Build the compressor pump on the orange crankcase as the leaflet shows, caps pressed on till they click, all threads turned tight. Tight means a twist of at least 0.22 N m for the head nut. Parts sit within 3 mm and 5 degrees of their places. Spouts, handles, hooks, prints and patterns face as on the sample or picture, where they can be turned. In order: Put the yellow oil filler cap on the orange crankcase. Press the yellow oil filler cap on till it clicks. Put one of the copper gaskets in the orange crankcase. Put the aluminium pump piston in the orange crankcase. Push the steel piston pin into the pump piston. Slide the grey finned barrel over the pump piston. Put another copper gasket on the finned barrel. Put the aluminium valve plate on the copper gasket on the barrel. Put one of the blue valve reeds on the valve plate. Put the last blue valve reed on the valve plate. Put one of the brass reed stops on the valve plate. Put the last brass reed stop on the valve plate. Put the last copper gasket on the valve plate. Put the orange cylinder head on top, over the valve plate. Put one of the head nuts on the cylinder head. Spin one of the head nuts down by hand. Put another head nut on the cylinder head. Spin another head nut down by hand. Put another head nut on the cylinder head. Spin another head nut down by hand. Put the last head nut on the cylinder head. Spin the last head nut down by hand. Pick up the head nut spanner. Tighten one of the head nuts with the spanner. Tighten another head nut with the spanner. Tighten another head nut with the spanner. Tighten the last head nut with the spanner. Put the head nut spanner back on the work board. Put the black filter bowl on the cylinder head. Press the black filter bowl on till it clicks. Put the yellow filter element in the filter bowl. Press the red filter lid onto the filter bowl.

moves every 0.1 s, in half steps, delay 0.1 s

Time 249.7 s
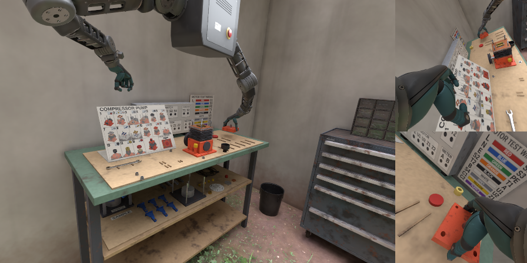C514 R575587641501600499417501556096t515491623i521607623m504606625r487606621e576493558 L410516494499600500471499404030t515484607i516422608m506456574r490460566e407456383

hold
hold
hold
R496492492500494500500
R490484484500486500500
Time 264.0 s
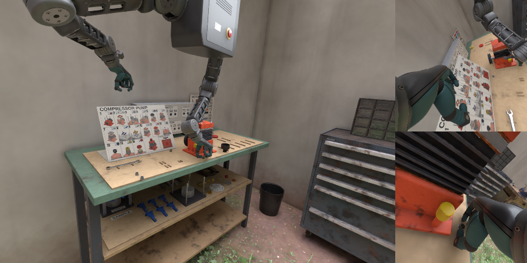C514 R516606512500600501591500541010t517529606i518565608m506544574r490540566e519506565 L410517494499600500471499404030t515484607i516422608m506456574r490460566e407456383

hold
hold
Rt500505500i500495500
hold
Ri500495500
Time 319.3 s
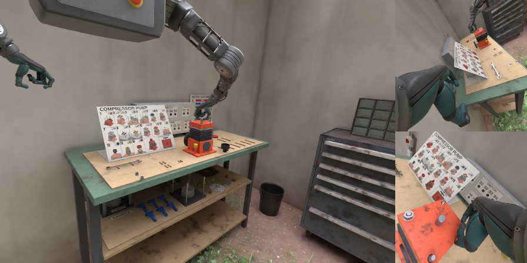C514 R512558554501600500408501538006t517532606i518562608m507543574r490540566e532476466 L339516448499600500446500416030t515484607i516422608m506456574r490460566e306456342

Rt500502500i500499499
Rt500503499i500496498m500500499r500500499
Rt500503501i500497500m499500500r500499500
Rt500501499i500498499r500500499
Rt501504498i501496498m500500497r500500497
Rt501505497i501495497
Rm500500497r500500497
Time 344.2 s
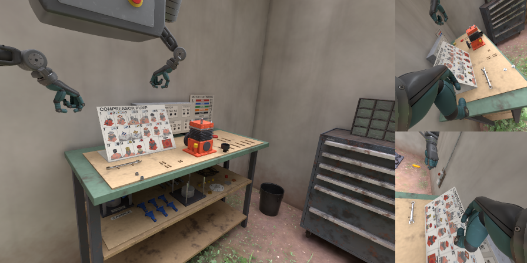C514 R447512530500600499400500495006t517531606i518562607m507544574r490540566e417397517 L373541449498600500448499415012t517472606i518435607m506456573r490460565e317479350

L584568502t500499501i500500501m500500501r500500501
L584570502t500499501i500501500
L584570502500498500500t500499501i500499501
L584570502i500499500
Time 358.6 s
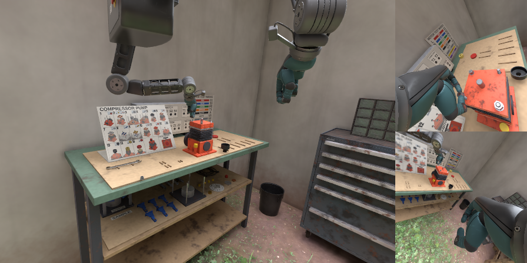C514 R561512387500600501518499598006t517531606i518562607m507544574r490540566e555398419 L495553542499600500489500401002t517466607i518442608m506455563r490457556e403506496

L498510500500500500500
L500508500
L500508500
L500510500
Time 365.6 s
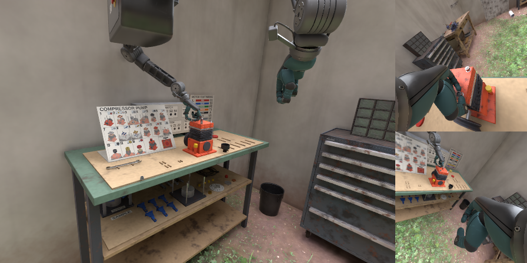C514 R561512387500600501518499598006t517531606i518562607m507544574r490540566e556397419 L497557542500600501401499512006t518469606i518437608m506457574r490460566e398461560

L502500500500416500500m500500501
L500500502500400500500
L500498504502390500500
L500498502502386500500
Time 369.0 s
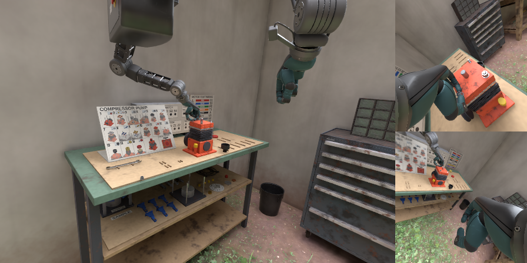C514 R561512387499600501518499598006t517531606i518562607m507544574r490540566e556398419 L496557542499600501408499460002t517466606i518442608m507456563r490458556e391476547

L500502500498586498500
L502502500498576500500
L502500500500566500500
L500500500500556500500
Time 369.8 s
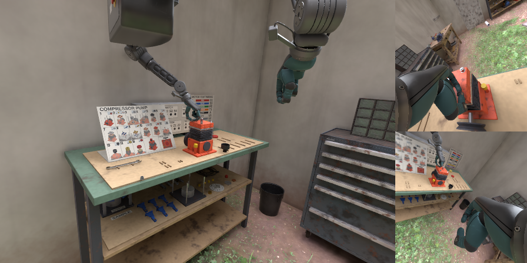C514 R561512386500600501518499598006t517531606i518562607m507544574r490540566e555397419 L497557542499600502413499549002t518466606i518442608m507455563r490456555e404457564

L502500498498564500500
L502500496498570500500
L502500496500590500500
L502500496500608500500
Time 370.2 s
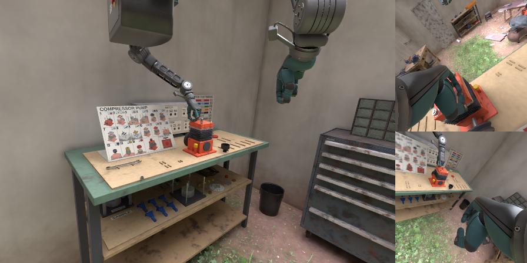C514 R561512387500600501518499598006t517531606i518562607m507544574r490540566e555397419 L497557542500600501440499580002t518466606i518442608m507455563r490456555e409461564

L500500496500618500500
L500500496500620500500
L500500496500620502500e594524490
L500500496500620502500
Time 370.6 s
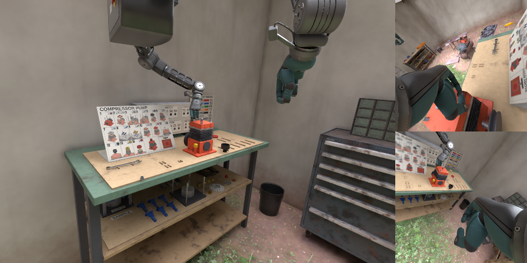C514 R561512387500600501518499598006t517531606i518562607m507544574r490540566e555397419 L497557541501600501517499598002t518466607i518442608m507455563r490456555e423469562

L498500498500620502500e586506490
L498502498502620502500
L498502498502620502500e564494494
L498500500502614502500
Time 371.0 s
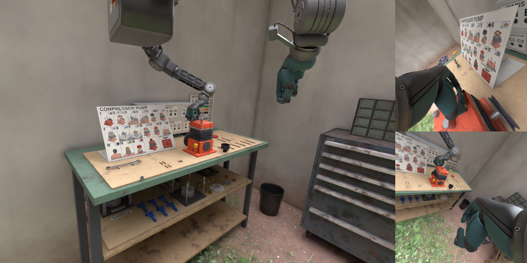C514 R561512387500600501518500598006t517531606i518562607m507544574r490540566e556397419 L496557541500600500585499553002t518466607i518442608m507455563r490456555e440470560

L498500500500586502500
L498500500500554500500
L498500500500524500500
Lt501493496i501505498
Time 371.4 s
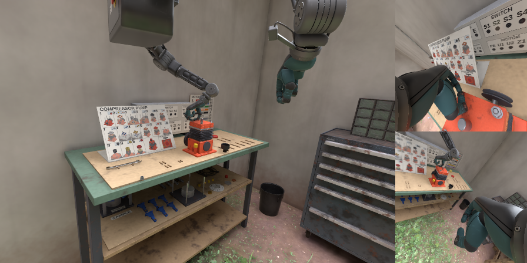C514 R561512387500600501518499598006t517531606i518562607m507544574r490540566e555398419 L496557541500600500600500502002t518466607i518442608m507455563r490456555e447469560

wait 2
Lt500495497i500503498
Lt500499499i500501499
Lt500501500i500499500
Lt500503501i500497500
hold
Lt500502500
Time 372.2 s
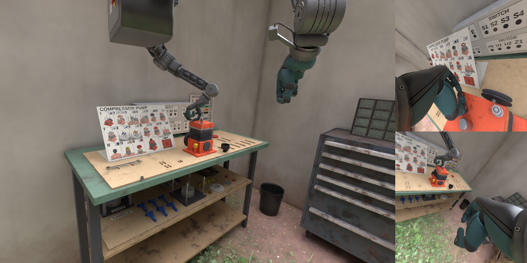C514 R561512387500600501518499598006t517531606i518562607m507544574r490540566e555398419 L496557541500600500600500502005t518468607i518440608m507455563r490456555e447469560

L500500500500490498500
L502500498500452498500t500500499i500499500m500500501r500501501
L502500500500412500500t500499500m500501506r500502505
L502500502500392500500m500502507
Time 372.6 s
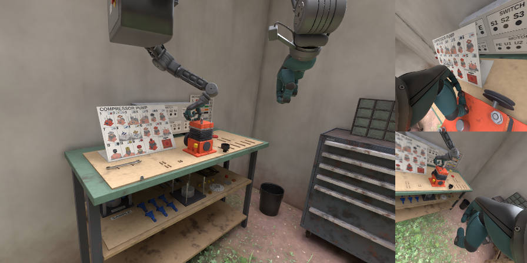C514 R561512386500600501518499598006t517531606i518562607m507544574r490540566e555398419 L496557541501600500597499523007t518470607i518439608m507455563r490457556e446469560

L502500502500388500500t499499500m500501507r500501505
L502500500500386500500m500500505r500501505e440494512
L500500500500386500500
L500500502500388500500
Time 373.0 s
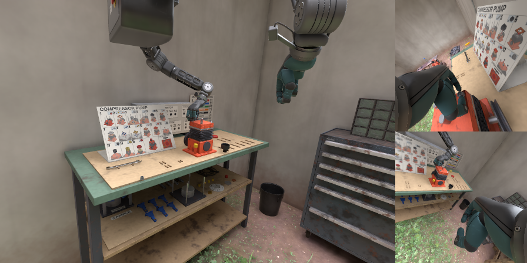C514 R561512386500600501518499598006t517531606i518562607m507544574r490540566e555398419 L497557541500600501552499586006t517469607i518438608m507457572r490459563e436470561

L500500500498388500500r500500501
L502500500498388498500m500500501r500500501
L500500502500386498500e418460508
L500502502500386500500
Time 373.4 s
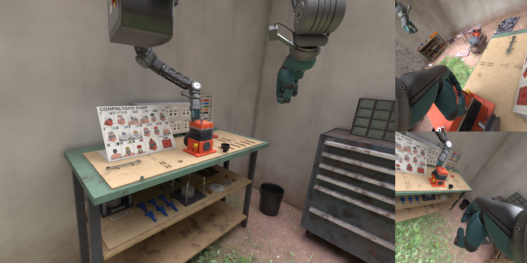C514 R561512387499600501518499598006t517531606i518562607m507544574r490540566e555398419 L497557542500600501476499597006t517469607i518438608m507457573r490459565e419467563

L500500502500392500500
L498500498500414498500r500500501
L498500498500436498500m500500501
L500502498500448498500
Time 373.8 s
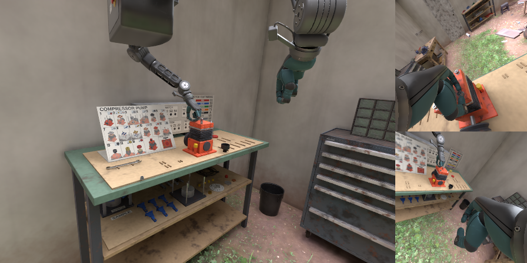C514 R561512386499600501518499598006t517531606i518562607m507544574r490540566e556397419 L497557542499600501420499560006t517469607i518438608m507457573r490459566e407458564

L500500500500450498500
L500500498500450500500e472508487
L500500496498450500500
L500500498500450500500e465532473
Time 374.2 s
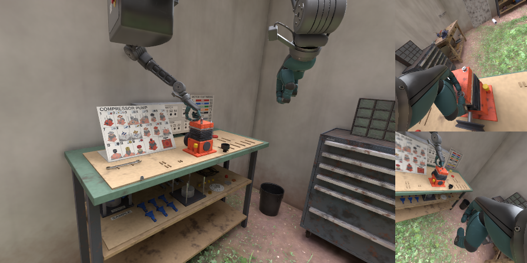C514 R561512386500600501518499598006t517531606i518562607m507544574r490540566e556397419 L497557542500600500403500524006t517469607i518438608m507457574r490459566e401458562

L502498502500448500500
L500500502500442500500
L502500500500424500500
L500500502502406500500i499499500
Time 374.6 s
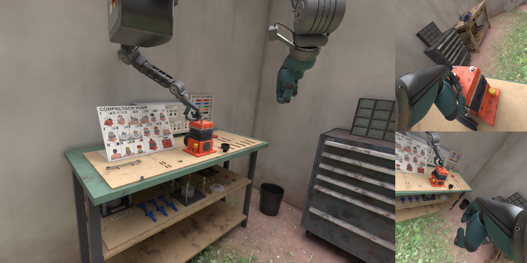C514 R561512387500600501518499598006t517531606i518562607m507544574r490540566e555397419 L497557542500600500401500490006t517469607i518438608m507457574r490459566e396464557

L500500500502394500500
L500500502502388500500
L500500500500386500500e525614381
L502498498500386500500
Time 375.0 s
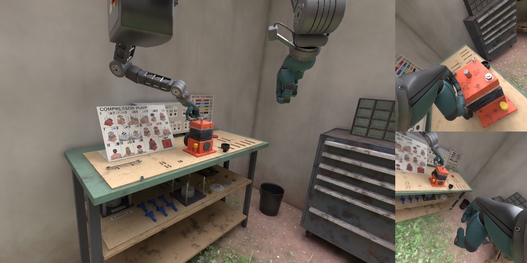C514 R561512386500600501518500598006t517531606i518562607m507544574r490540566e555397419 L496557543500600500434500425006t517469607i518437608m507457574r490459566e391483539

L502498498500386502500e573594388
L504500496500386502500
L504498496500386502500
L506498496500394502500e604546419
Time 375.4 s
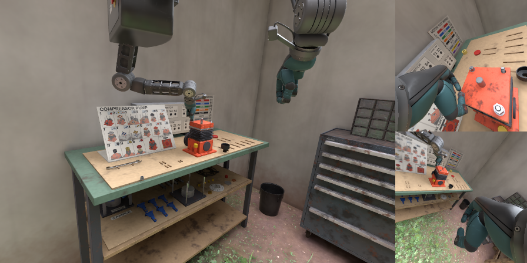C514 R561512386500600500518500598006t517531606i518562607m507544574r490540566e555397419 L494557542501600500519500402007t517469607i518437608m507457574r490459566e408505511

L506498498502432502500t501499499
hold
L500500498500496502500
hold
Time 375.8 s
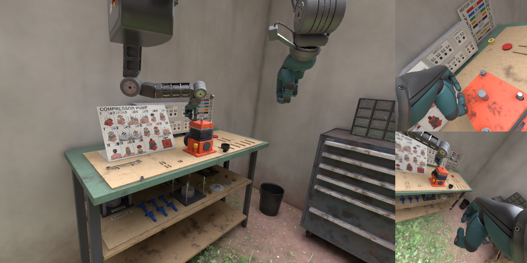C514 R561512386500600501518500598006t517531606i518562607m507544574r490540566e556397419 L495557542500600501548501412006t518468606i518437608m507457574r490459566e417508505

L504500498
hold
hold
hold
Lt500496500i501505500
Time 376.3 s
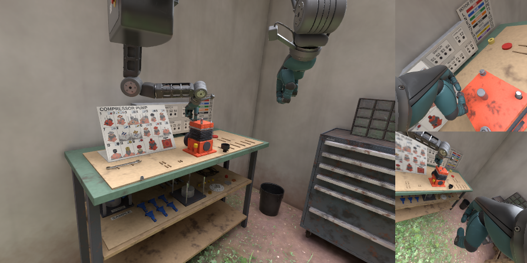C514 R561512387500600501518499598006t517531606i518562607m507544574r490540566e556397419 L495557542500600501548501412006t518468606i518437608m507457574r490459566e417508505

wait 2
Lt500501500i500501499
Lt500499499i500503498m500500498r500500499
Lt501496497i501505497m500500497r500500497
Lm500500497
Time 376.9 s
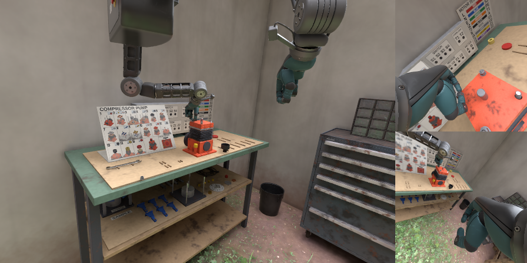C514 R561512387500600501518499598006t517531606i518562607m507544574r490540566e556397419 L495557542500600500547501412002t518466606i518441608m507457573r490459565e417508505

L500500500t500494497i501506497m500500497r500500497
L500500500500526500500m500500497r500500497
L500502502500570500500m500500497
L498502502500604500500t501495498m500500497r500500497e404456584
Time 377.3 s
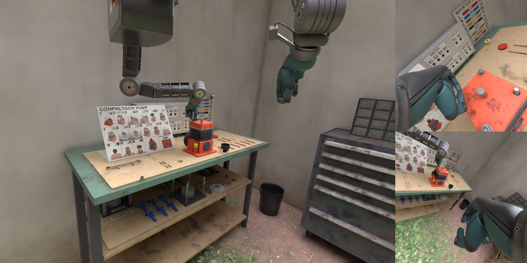C514 R561512386500600501518499598006t517531606i518562607m507544574r490540566e556397419 L495557542500600500528500404002t517466606i518441607m507457569r490459561e411507509

L498502502500616500500m500500497
L498502502500618500500m500500497r500499497
L500502502500620500500e427402618
L500502502500622500500i501505498m500499498r500499498
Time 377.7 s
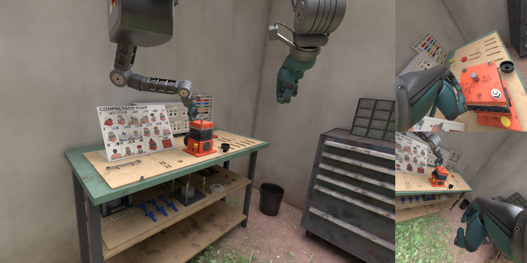C514 R561512386499600501518499598006t517531606i518562607m507544574r490540566e556397419 L496557542499600501449501414002t518466606i518442607m507457565r490458558e394492530

L500502502500622500500
L502502500498616500500m500499498r500499499
L500500500498602500500
L500500500498590500500
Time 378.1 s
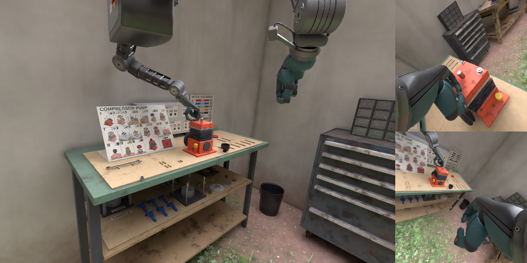C514 R561512387499600501518499598006t517531606i518562607m507544574r490540566e556397419 L496557542499600501405499470002t518466606i518442607m507455563r490458556e391474548

L500500500498574498500
L500500502498560498500
L500500502500552500500
L500500502500550500500e537470527
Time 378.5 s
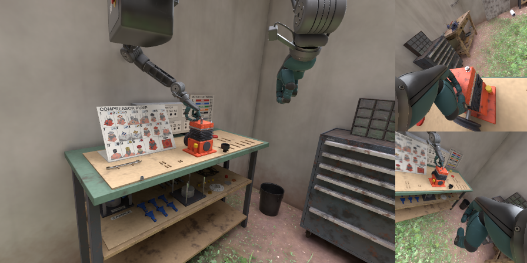C514 R561512387500600501518499598006t517531606i518562607m507544574r490540566e556397419 L497557542500600501402500519002t519466606i518441608m507455563r490457556e398461560

L500500502500550500500
L502500502500554500500
L502500500500560502500
L502500500500562500500
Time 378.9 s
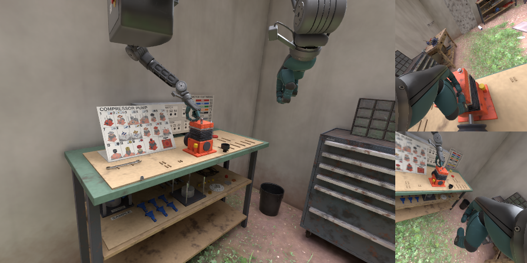C514 R561512386500600501518500598006t517531606i518562607m507544574r490540566e556397419 L497557542500600501415499553002t519466606i518441608m507455563r490457556e405457564

L502500500500568500500
L502500498500586500500
L502500498500608500500
L502500498498618500500
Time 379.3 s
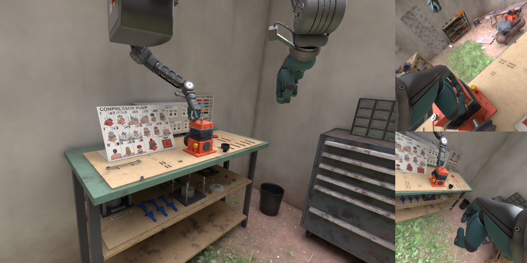C514 R561512387500600501518499598006t517531606i518562607m507544574r490540566e556397419 L497557542500600502454499589002t519466606i518441608m507455563r490457556e411462564

L502500496500620502500e594534494
L502500496500620502500
L502500496500622502500
L500500496500622502500e588508488
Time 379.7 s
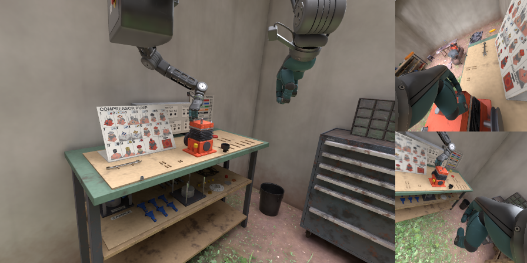C514 R561512387500600501518499598006t517531606i518562607m507544574r490540566e555398419 L496557541501600501545499589002t519466606i518442608m507455563r490457556e432470562

L500500496502622502500
L500500498502620502500t498494497
L500500498502614502500e552494491
L500500498502588502500
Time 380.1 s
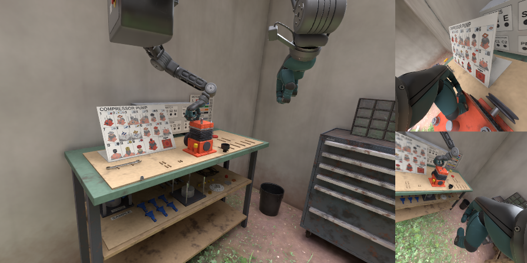C514 R561512387500600501518499598006t517531606i518562607m507544574r490540566e555397419 L496557541501600501596499528003t519466606i518442608m507455563r490457556e445469560

L500500496502558502500
L500500496502528502500
hold
L500500496500502500500
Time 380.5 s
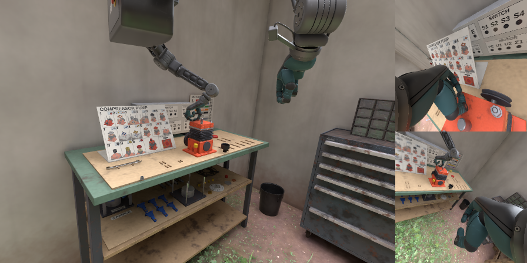C514 R561512387500600501518499598006t517531606i518562607m507544574r490540566e556397419 L496557541500600501600500502003t519466606i518442608m507455563r490457556e448468560

hold
hold
Lt499495498i501504498
Lt499499499i500501499
Lt500501500i500499500
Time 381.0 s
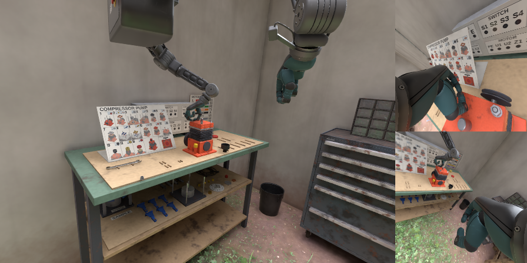C514 R561512387500600501518499598006t517531606i518562607m507544574r490540566e556397419 L496557541500600500600500502003t519466606i519442608m507455563r490457556e447468560

Lt500503500i499497500
hold
Li500498500
L500498500502490500500
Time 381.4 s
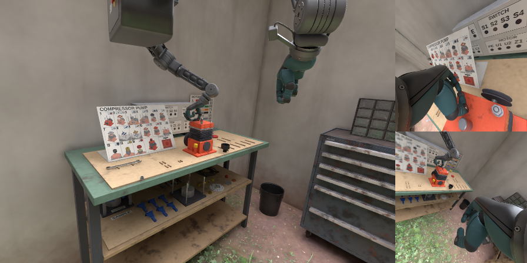C514 R561512386500600501518499598006t517531606i518562607m507544574r490540566e556397419 L496557541500600501600500502007t519469606i518439608m507455563r490457556e448468560

L500500500502452500500t499499500i500499500m500501504r500501503
L502500500500412500500m500501506r500502506
L502500502500390500500m499500507r500502507
L502500502500388500500m499500506r500501505
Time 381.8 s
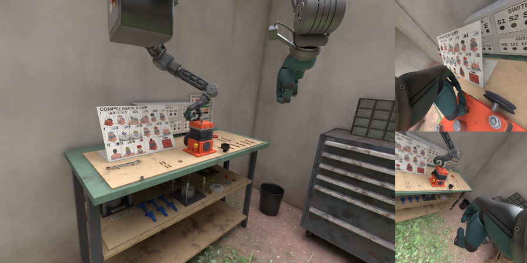C514 R561512386500600501518499598006t517531606i518562607m507544574r490540566e556397419 L496557541500600501595500532006t518469606i518438608m507456566r490459559e445469560

L500500500500388498500m500500504e438494514
L500500500500388498500
L500500502500386498500m500500501r500500501
L502500500500386500500
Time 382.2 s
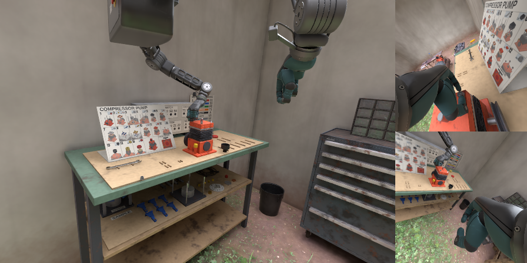C514 R561512387500600501518499598006t517531606i518562607m507544574r490540566e556398419 L497557541500600501544499590006t518469606i518438608m506457572r490460564e433469562

L500500502500386500500m500500501e416470510
L500500500500388498500
L498502502500388498500
L498502500500392498500
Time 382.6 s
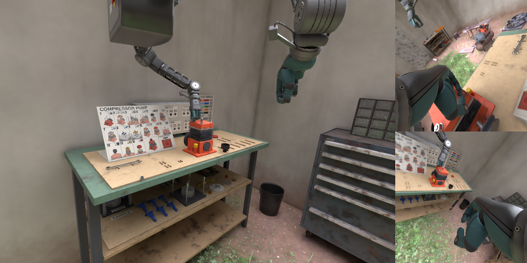C514 R561512387499600501518499598006t517531606i518562607m507544574r490540566e556397419 L497557542499600501457498590006t518469606i518438608m506457573r490460565e412462564

L500500500502414498500m500500501r500500501
L500498498502436498500
L500500498500448498500
L498500500500450498500
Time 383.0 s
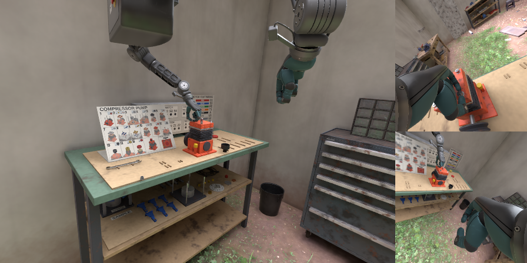C514 R561512386500600501518499598006t517531606i518562607m507544574r490540566e556397419 L497557542499600502415498552006t518468606i518438608m506457574r490460566e405456564

L498500498500450500500e474508487
L502498498498450500500
L500502498498448500500e465532473
L502500502500448498500
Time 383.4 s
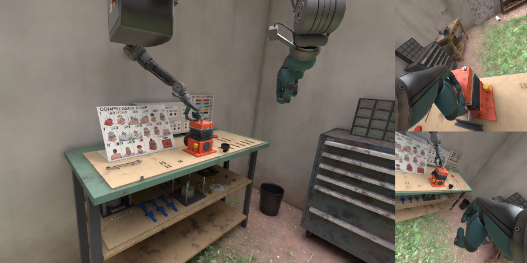C514 R561512386500600501518499598006t517531606i518562607m507544574r490540566e556397419 L497557542499600501403499524006t518468606i518438608m506457574r490460566e401458563

L500502500502442500500
L502500502502426500500
L502500500502410500500
L500500500502396500500
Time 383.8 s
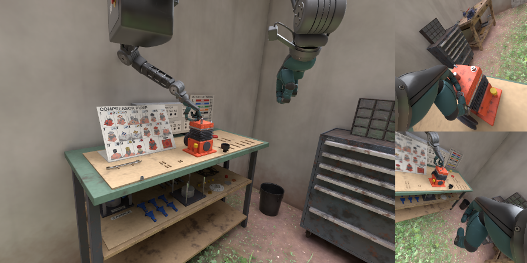C514 R561512387500600501518499598006t517531606i518562607m507544574r490540566e555397419 L497557542499600501402499483006t518468606i518438608m506457574r490460566e394467555

L500498502502390500500e499608400
L500498500502386500500
L500498500502386500500e545606389
L502500496502386500500
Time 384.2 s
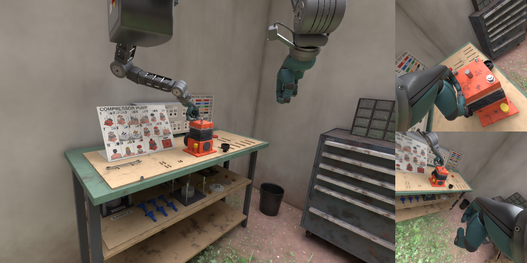C514 R561512387500600501518500598006t517531606i518562607m507544574r490540566e555397419 L495557543500600501449500414006t518469606i518438608m506457574r490460566e395492530

L502500498502386500500
L504500496500386500500e599568403
L504498496500392500500
L506498496500428502500
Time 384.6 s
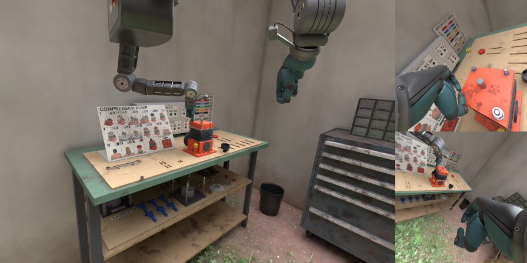C514 R561512386500600500518500598006t517531606i518562607m507544574r490540566e555397419 L494558542500600501526501404006t518469607i518438608m506457574r490460566e412506510

L506498496500470502500t500499500
hold
hold
hold
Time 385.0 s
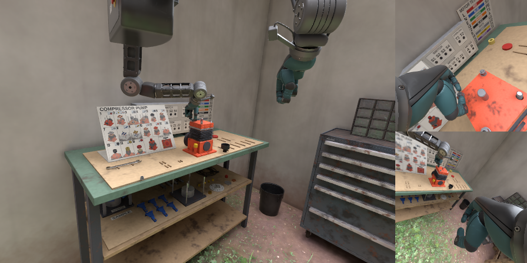C514 R561512387500600501518499598006t517531606i518562607m507544574r490540566e556397419 L495557542500600501547501412006t518468607i518438608m506457574r490460566e417508507

hold
L500500500t500496500i501505500
hold
Lt500497500i500502500
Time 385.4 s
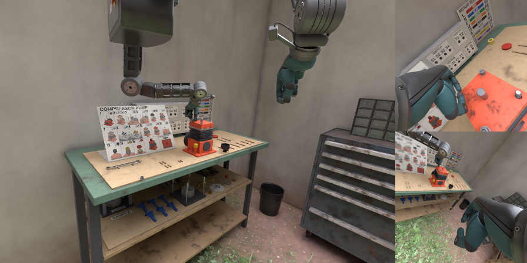C514 R561512386500600501518499598006t517531606i518562607m507544574r490540566e555397419 L495557542500600501547501412003t518467607i519440608m506457574r490460566e417508507

Lt500499498i500501498
Lt500497497i500503497m500500497r500500497
Lt500496497
L500500500t501495498i501505498m500500497r500500497
Lt501496499i501504499m500500497r500500497
L500500500500504500500t500498499i500502499m500500497
